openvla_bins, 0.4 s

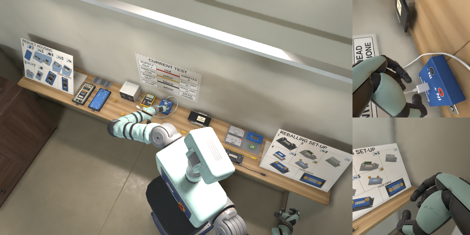R 542 448 1274, 1 -26 96, 100 -5 -2, 10, tips 15 23 90, 15 56 92, 5 37 62. L -96 -73 1765, -9 -28 95, -99 10 -6, 14, tips 14 -21 91, 14 -58 92, 6 -36 62. Base. Camera 1592, 1 -47 -88

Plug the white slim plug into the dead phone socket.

128 128 128 128 128 128 33 128 128 128 128 128 128 128 128 128 121 133 117 100 112 80 46 128 128 128 128 128 128 128 128 128 128 128 128
